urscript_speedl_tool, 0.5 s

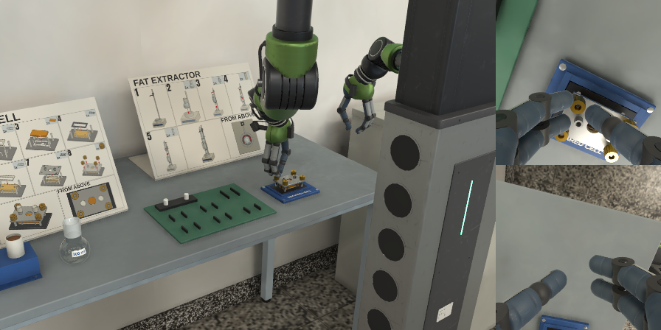R 328 539 1529, 0 100 0, 80 0 -59, 20, tips 0 -19 146, 12 18 146, -12 18 146. L 96 619 1382, 0 100 -2, 56 2 83, 11, tips 0 15 145, 12 -13 146, -12 -14 147. Base. Camera 681, 1 40 92, 100 -2 0

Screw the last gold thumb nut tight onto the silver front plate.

speedl(in_tool([0.000, 0.000, 0.000, 0.00, 0.00, 0.00]), a=5) # right
rq_move(214) # right
set_thumb([0.000, 0.000, 0.000]) # right
set_index([0.000, 0.000, 0.000]) # right
set_middle([0.000, 0.000, 0.000]) # right
speedl(in_tool([0.003, 0.001, 0.014, 0.00, 0.00, -0.59]), a=5) # left
rq_move(249) # left
set_thumb([0.000, -0.008, 0.000]) # left
set_index([0.000, 0.010, 0.000]) # left
set_middle([0.000, 0.009, 0.000]) # left
set_base([0.000, 0.000, 0.000])
